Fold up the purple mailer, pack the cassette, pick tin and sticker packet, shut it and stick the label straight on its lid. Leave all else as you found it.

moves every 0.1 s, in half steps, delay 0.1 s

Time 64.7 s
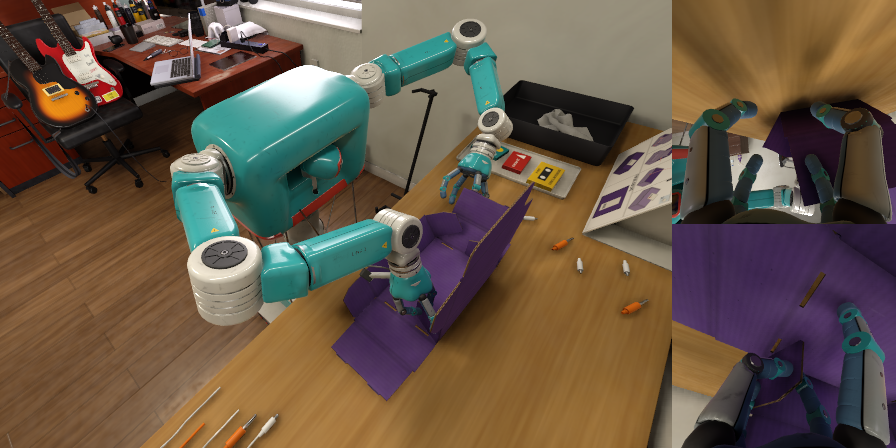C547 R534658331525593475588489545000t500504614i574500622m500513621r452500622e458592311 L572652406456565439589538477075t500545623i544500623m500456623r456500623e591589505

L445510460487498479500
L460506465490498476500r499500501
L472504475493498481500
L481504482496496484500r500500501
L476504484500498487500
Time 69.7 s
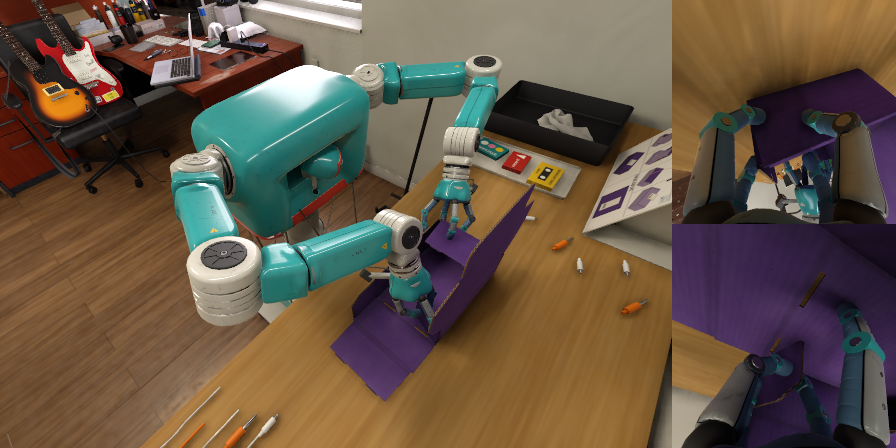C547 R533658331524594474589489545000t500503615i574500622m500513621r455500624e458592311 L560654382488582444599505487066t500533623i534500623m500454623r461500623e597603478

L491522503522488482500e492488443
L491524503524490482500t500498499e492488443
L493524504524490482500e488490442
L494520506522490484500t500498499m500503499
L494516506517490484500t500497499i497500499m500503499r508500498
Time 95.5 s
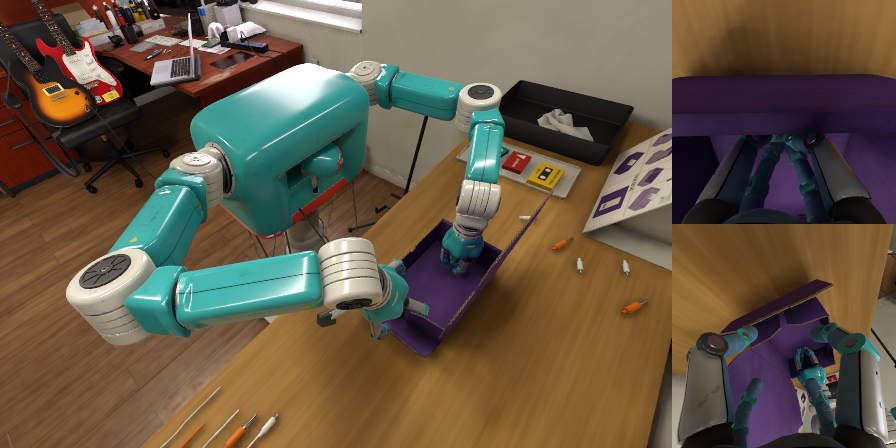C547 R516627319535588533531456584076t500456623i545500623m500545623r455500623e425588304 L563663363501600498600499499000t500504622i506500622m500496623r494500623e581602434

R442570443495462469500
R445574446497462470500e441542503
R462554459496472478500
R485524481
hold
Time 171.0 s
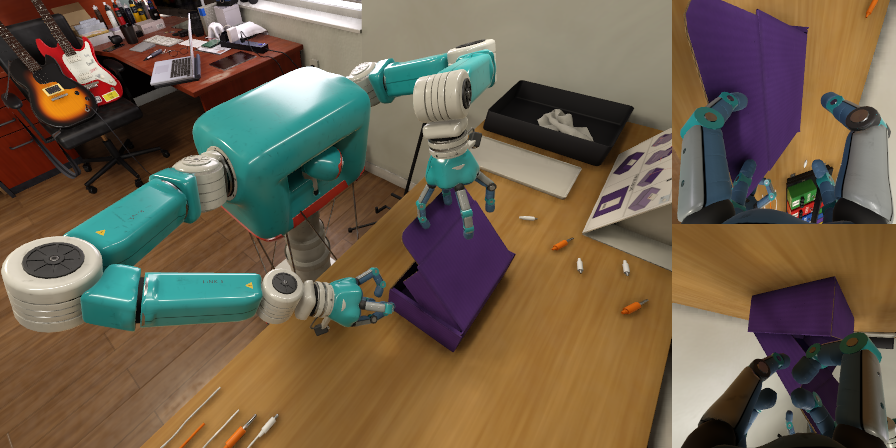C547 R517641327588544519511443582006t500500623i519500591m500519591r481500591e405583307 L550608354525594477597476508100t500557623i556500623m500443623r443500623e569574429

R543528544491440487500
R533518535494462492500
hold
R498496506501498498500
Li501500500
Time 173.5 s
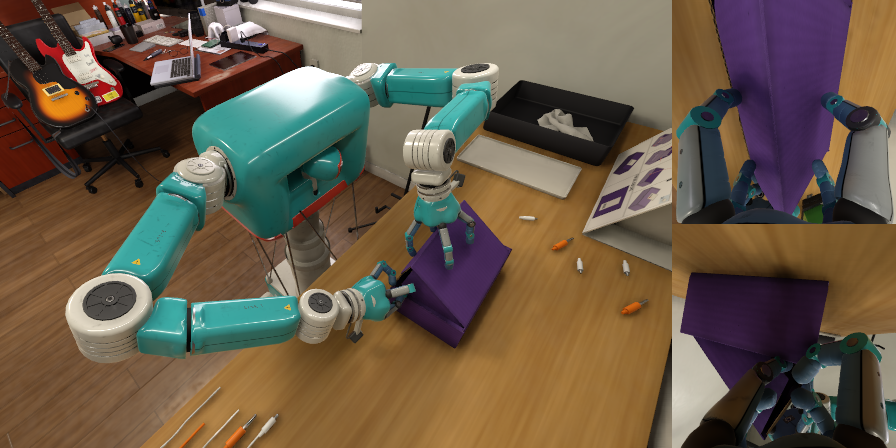C547 R527647339580539546477449583003t500503622i519500591m500519591r481500591e418598303 L548633355523595480597478506101t500557623i562500622m500443624r443500623e573586428

L511498491507500511500i494500502
Rt500488505 L494486506516500517500i493500502
L488476513519502520500i492500501
R499512504 L488474511517502520500i492500501
R499504504t500486506 L494478506516500517500i492500500
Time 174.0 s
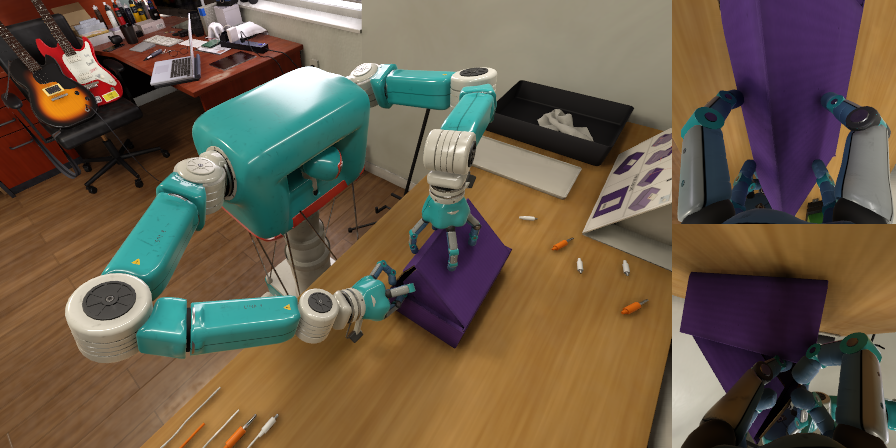C547 R527647340580539546477449583003t500503622i519500591m500519591r481500591e418598303 L548631355510599491599490504100t500557623i559500624m500443623r443500623e572588426

R496494507t500486506 L497484503514500515500r501500500
R490492512t500487505 L498490501510500509500t500495500i492500500m500508500r508500500
R485494514 Lt500499500i501500500m500500499r502500500
R481496509t500493502 Lt500501500m500499500
R478496497t500499500 Lt500502500
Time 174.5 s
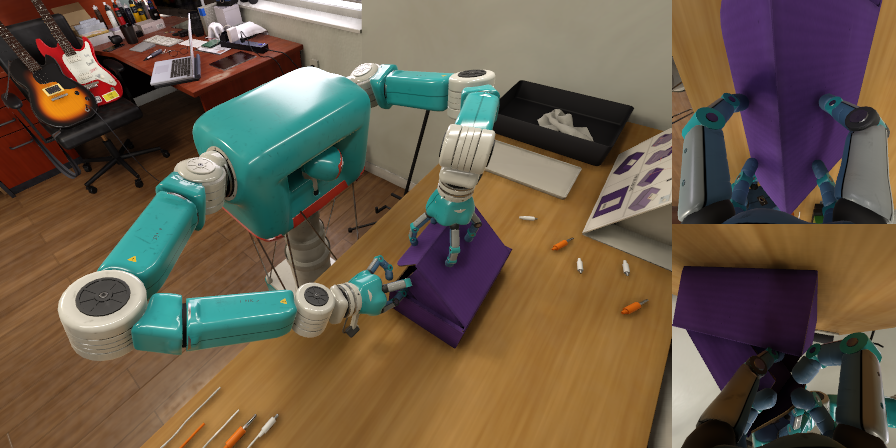C547 R524645342580539546478448583016t500490627i519500591m500519591r481500591e416596303 L547628356501600500600499505095t500555623i555500623m500446623r443500623e570587424

R474496475t500502500
R472496462t500504499
R482496471t500505499
Rt500506498
R500498500t500506497 Lr502500500
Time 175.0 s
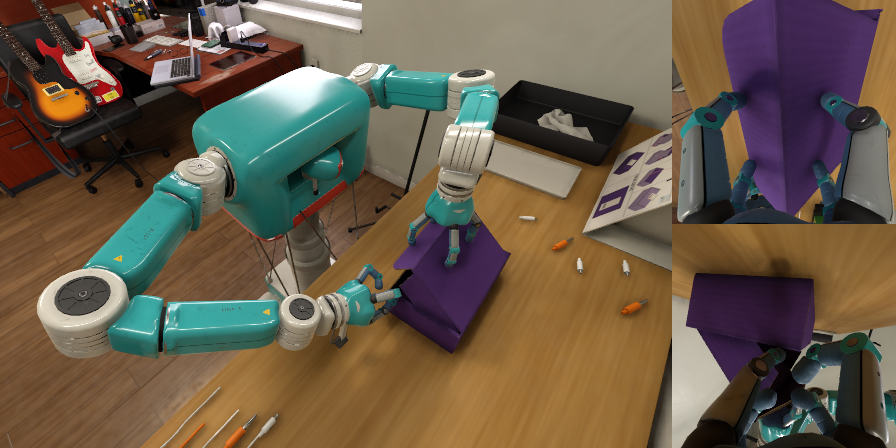C547 R519645336580539546478448582012t500494626i519500591m500519591r481500591e410596304 L547628356501600500600499505100t500557623i557500623m500443623r442500623e570587424

Rt500505497
R501498498
R516496482500498500500 Li499500500
R532496462500496500500
R542496452500494500500 L502500499498496499500r503500501
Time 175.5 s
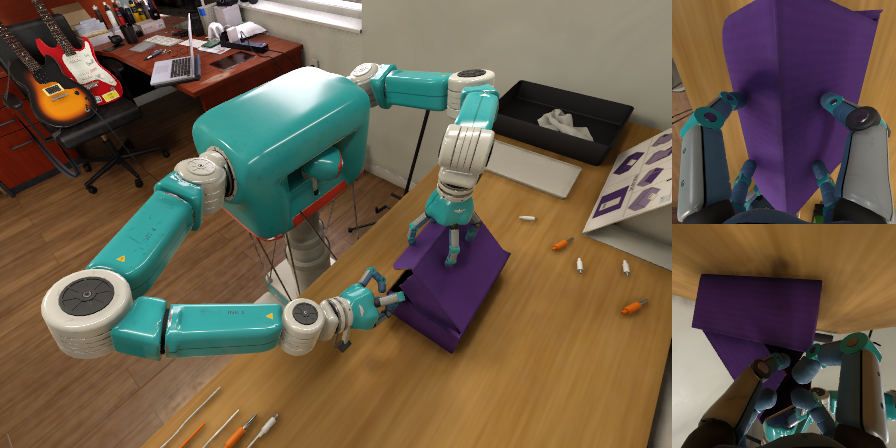C547 R522645333579539547477448582006t500500623i519500591m500519591r481500591e411596304 L547628356501600500600499505100t500557623i557500623m500443623r443500623e570587424

R542498456 L505500497497492497500
R539502476500498500500 L505502497495494496500i498500500r501500500
R533506495 L505506497495498496500r499500500
R520518504 L503514497494500494500
R508526502 L503520497494502492500i498500500
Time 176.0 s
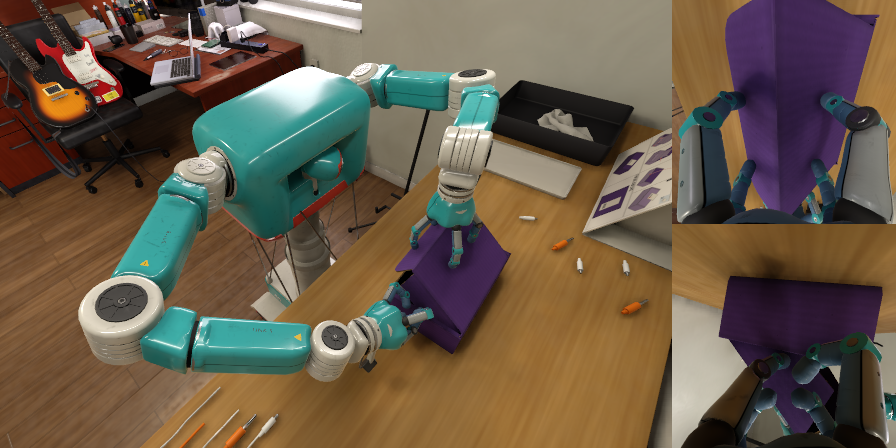C547 R532646326578539549474448581006t500500623i519500591m500519591r481500591e421599302 L548629355504600497600497509100t500557623i558500623m500443623r444500623e570587425

R499520504 L506522495i497500500
R496518505 L511522491500500500500
L514522488501498502500i497500501
Rt500494504 L512520489m500501500
Rt500493504 L504520495495500496500i496500501
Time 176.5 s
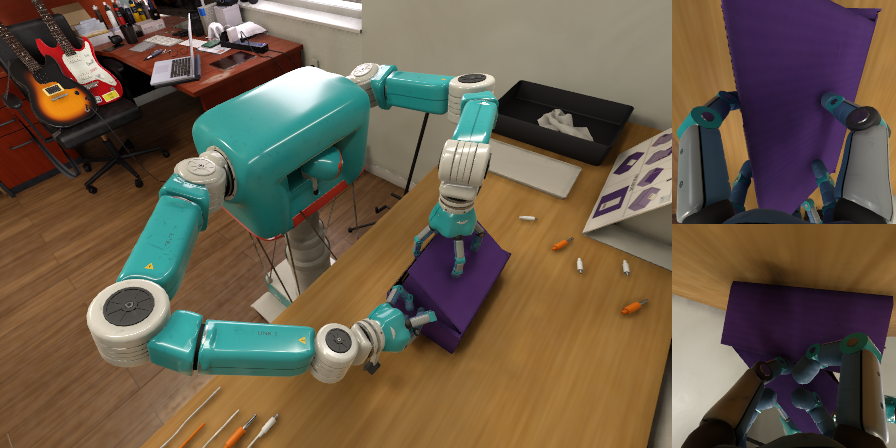C547 R533647326579538549474448582000t500505620i519500591m500519591r481500591e423601302 L550635353505600496600495508101t500557623i558500622m500442623r444500623e571590424

Rt500492505 L498520501489500488500m500502500
Rt500491506 L494522505488500486500i495500501
Rt500490506 L492522506488500486500m500503500
Rt500489506 L489520507487500488500t500499500i495500501
Rt500489506 L487518509490500491500i495500501r501500500
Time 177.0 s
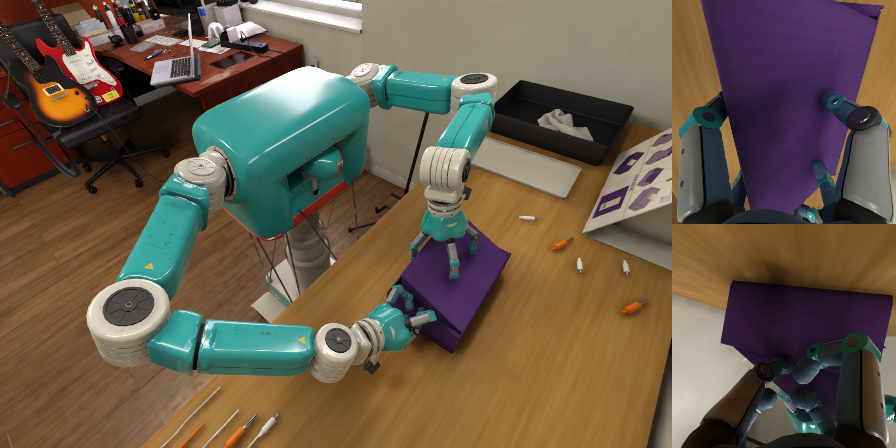C547 R533647326579538549474448582001t500505620i519500591m500519591r481500591e423601302 L550640354517598486598485509102t500558623i558500623m500442623r442500623e573591426

Rt500488507 L486510512501500502500i495500501
Rt500487507 L480502517512500514500t500497500i495500501r502500500
Rt500486507 L477500520519500520500t500495501i495500501r504500500
Rt500484507 L477506520520500523500t500493501m500502501
Rt500486507 L483514516517500520500i500500499m500500501r505500501
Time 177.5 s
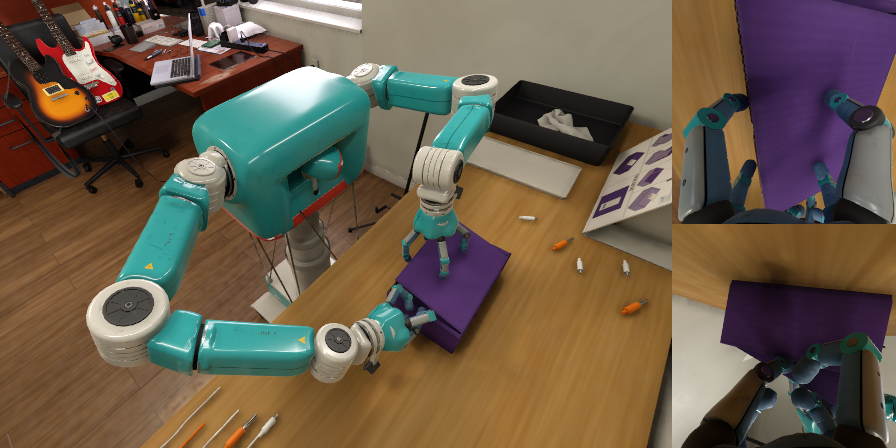C547 R533647326579538549474448581001t500505621i519500591m500519591r481500591e423601302 L545641358510599492599490509102t500560623i554500624m500444623r441500623e574592427

Rt500484508 L489520509512500514500t500493500i503500499m500499500
Rt500483508 L493522504507500511500r500500501
R497514503 L496522501506500508500t500495501
R497502503t500482508 L498518501r499500500
R492486500t500482508 L498512501i501500500
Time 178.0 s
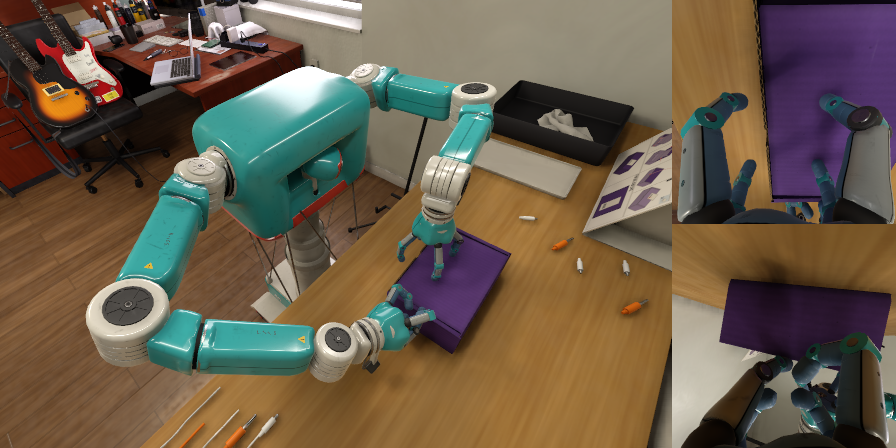C547 R533647326578538549474448581003t500503622i519500591m500519591r481500591e423601302 L543646359501600499600499508098t500555623i556500623m500444623r444500623e573596426

R473468486t500483507 L498502501
R456456474499500502500t500488504 L503482503t500498501
R464464481t500506498 L527454514
Rt500512495 L551432526499500502500t500502500
Rt500512495 L540452520t500503499
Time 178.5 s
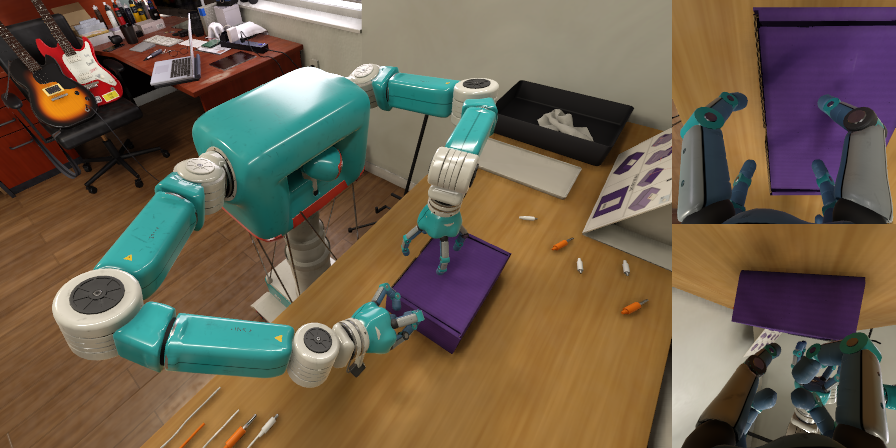C547 R526640322578539549475448581017t500489628i519500591m500519591r481500591e416595303 L547640361500600500600500508097t500554624i556500623m500444623r443500623e574594427

Rt500508496 L515482507
hold
hold
Ri500500501r500500501
Rt500490504i506500512m500503509r495500511
Rt500466508i528500528m500517526r472500528
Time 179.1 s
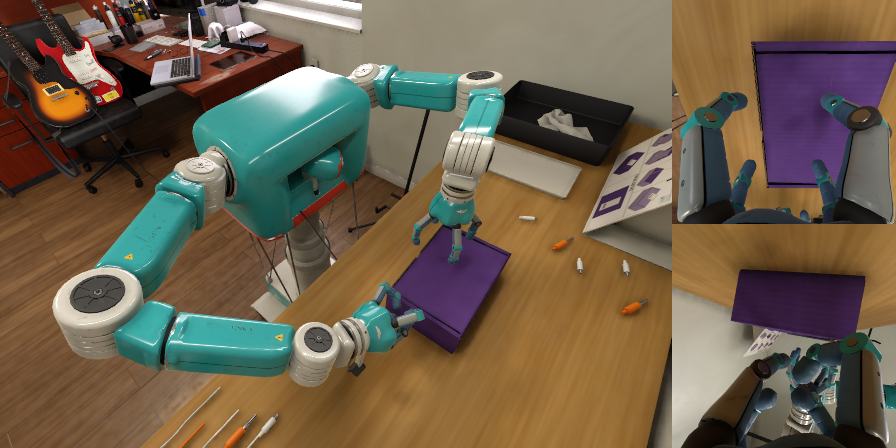C547 R526640322578539549475448581006t500500623i519500591m500519591r481500591e416595303 L551636363500600500600500508099t500556623i556500623m500444623r443500623e577591430

Rt500443504i557500526m500539532r445500527
Rt500441497i565500510m500548523r438500512
Rt500458492i550500494m500536509r449500494
Ri526500489m500521499r471500488
Rr486500491
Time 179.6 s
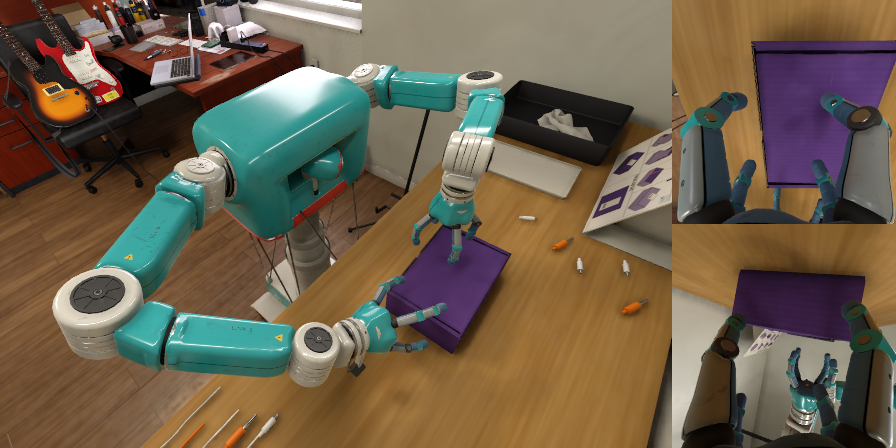C547 R526640322578539549475448581116t500435627i583500617m500565625r418500618e416595303 L551636363500600500600500508099t500556623i556500623m500444623r443500623e577591430

Ri506500496r494500495
R492492498498500501500t500504500i505500496m500497500 L501496502t500495500i496500500m500505500r504500500
R458470479484500504500t500512500m500489500 L515496505497500503500t500487500i488500500m500512500r511500500
R422444460470500510500t500512500i501500499m500489500 L531496507492500506500i488500500m500512500r511500500
R402436450465502512500t500510499m500490499 L538496512489500507500i488500500m500512500r511500500
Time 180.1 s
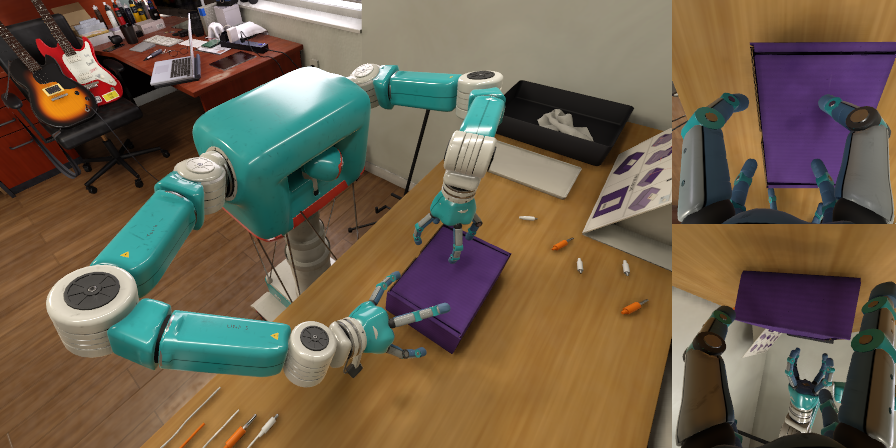C547 R523638320577542547475451584122t500433624i595500609m500568624r404500609e412592304 L552636363499600499600501508090t500552623i553500623m500448623r447500623e578591431

R399442448462502514500t500507499m500490499 L538494512491500508500t500496500i488500500m500512500r512500500
R397454446462502514500t500505500m500489500 L539496508492500506500t500497500i488500500m500512500r512500500
R396462443460502513500t500505500m500488500 L539498508492500506500t500495500i488500500m500512500r512500500
R392476444460500515500t500505500m500488500 L539498510489500507500t500489500i488500500m500512500r512500500
R390488442460500515500t500507500m500489500 L539498510489500507500t500488500i488500500m500512500r513500500
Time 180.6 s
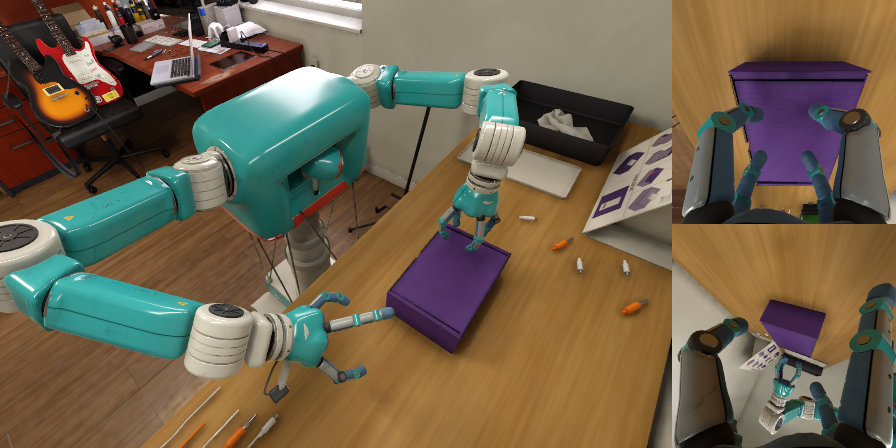C547 R496625305572564527481481596092t500445623i595500610m500551623r404500609e389580315 L563635365492599491599508507063t500541623i535500623m500465623r464500623e584594440

R390496442460502515500t500508500m500488500 L539496510491500508500t500488500i488500500m500512500r513500500
R390498442458502514500t500508500m500488500 L539496508491500508500t500488500i487500500m500512500r513500500
R390496442457502516500t500508500m500488500 L539496508492500506500t500488500i489500500m500511500r512500500
R390496442459502517500t500508500m500488500e444522548 L539498510492500506500t500488500i494500499m500506499r507500499
R390498442458502514500t500511500m500492500e448526549 L539496510491498508500t500495500i497500499
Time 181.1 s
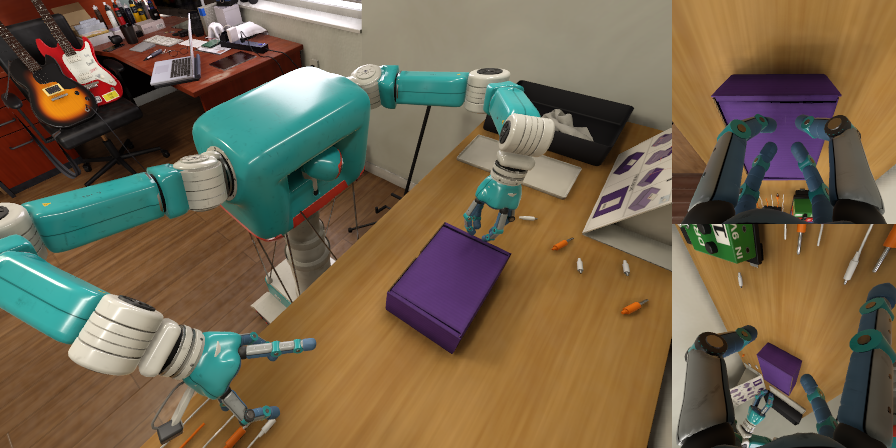C547 R466624288562579498483516597064t500456623i595500610m500534623r404500609e370583327 L573635367485597483598516506028t500523623i518500624m500482624r481500624e589597448

R392498444458502514500t500512500m500494500e451524550 L539496510491498508500t500491496i484500492m500516492r516500492
R390498444459502517500t500512500m500496500e458520550 L541496508489500507500t500497500i498500500m500502500r501500500
R390498444460502515500t500504500m500497499e462520551 L537496509492500506500t500492496i489500495m500510495r511500494
R390504442458502514500t500509497i500500499m500483494r501500501e466520550 L523498507495500503500t500484490i480500486m500520486r520500485
R390506442458502514500t500503500i501500499m500499500r500500499e468520549 L506496502t500499500i499500500m500501500r501500500
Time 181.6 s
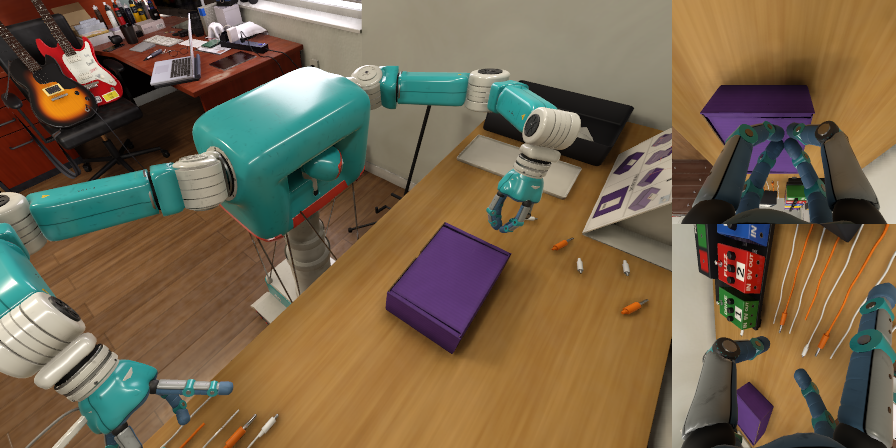C547 R436624271551579466480549585040t500472623i595500610m500525623r404500609e358589341 L584635369478594475597524505008t500513622i509500621m500491621r491500621e592600454

R390510442460502515500t500508497i501500499m500490496r501500500e474520544 L498498499500500500500t500501501i499500500m500502500r501500500
R392512442460502515500t500517493i499500500m500480489r502500502e480518538 Lt500504503i503500502m500498502r497500503
R398518444460502515500t500500501i503500497m500505502r497500497e484520531 Lt500504502i507500503m500495502r493500503
R412528446465502512500r497500497e490518518 Lt500503502m500495502
R457560447479500506500i506500495e503506489 Li505500502r495500502
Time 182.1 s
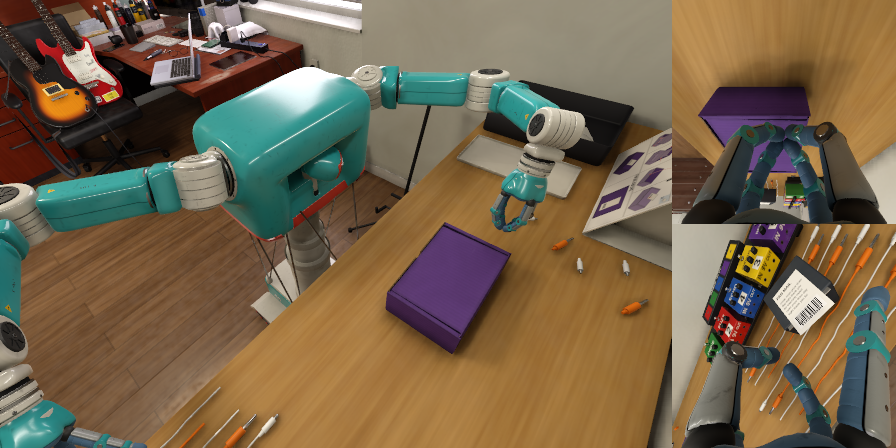C547 R407627254540567437472574561008t500486618i592500612m500507616r407500612e351595352 L585635369478594474597524505008t500512622i509500621m500490621r491500621e592600454

R501586454491500502500r497500497e522482456 Lm500498501
R514562473i503500497e520480462
R504522493m500502500r497500497
hold
Ri503500498
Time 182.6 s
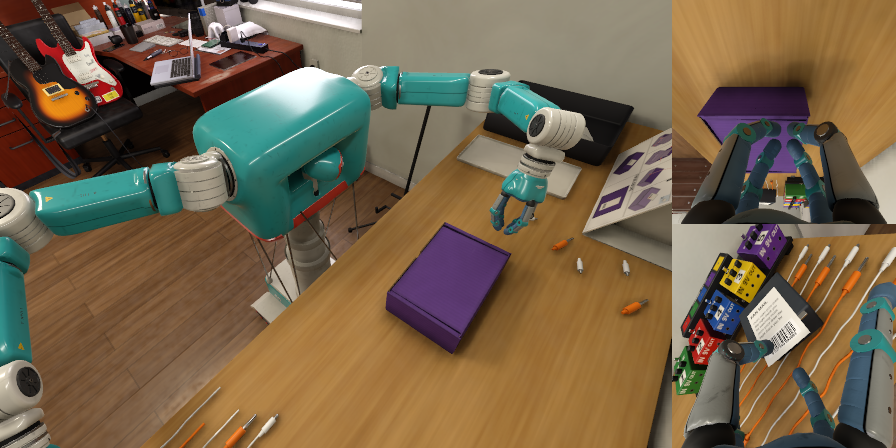C547 R403642245538561431470579554033t500476623i595500610m500523623r408500612e354593347 L585635369478594474597524505014t500514623i513500623m500487623r487500623e592600454

Rr494500495
Ri503500497
R504510495t500505500i501500499m500495500r496500497
R510532482
R514538473500498500500m500495500
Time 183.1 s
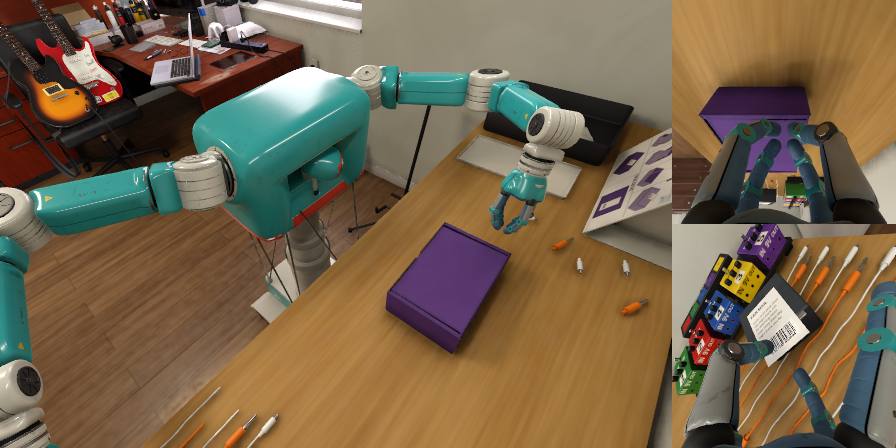C547 R403642244538561431470579554033t500477623i597500608m500523623r404500609e354593346 L585635369478594474597524505014t500514623i513500623m500487623r487500623e592600454

R517526472t500505500m500495500
R513512477t500505500m500495500e522486469 L499496502
R508502486m500495500e517484478
R503498490t500505500m500495500e510492488
Rt500505500m500495500e504500495
